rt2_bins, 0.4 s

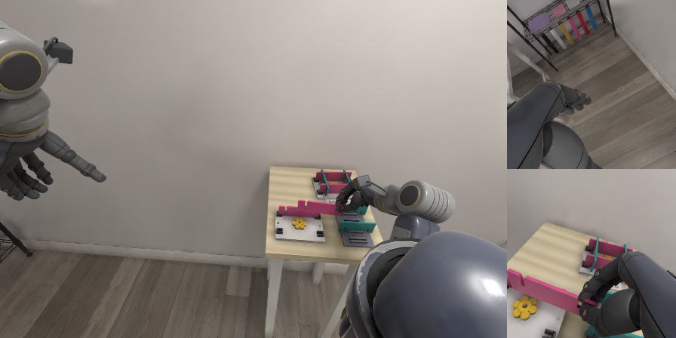R 339 -512 119, 35 21 -91, 70 -71 10, 0, tips 15 40 124, 24 54 125, 7 54 125, -10 42 56, -22 41 51. L 550 32 336, 3 -29 -96, -64 -74 20, 96, tips 15 12 123, 21 -106 124, 4 -106 125, -13 -107 122, -28 -104 102. Base. Camera 104 -51 609, 65 -45 -62, -57 -82 0

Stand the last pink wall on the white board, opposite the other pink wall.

0 139 162 104 127 129 136 255 128 128 128 128 128 128 128 128 128 128 128 128 128 128 128 128 128 128 128 128 128 0 128 128 128 128 128 128 128 128 128 128 128 128 128 128 128 128 128 128
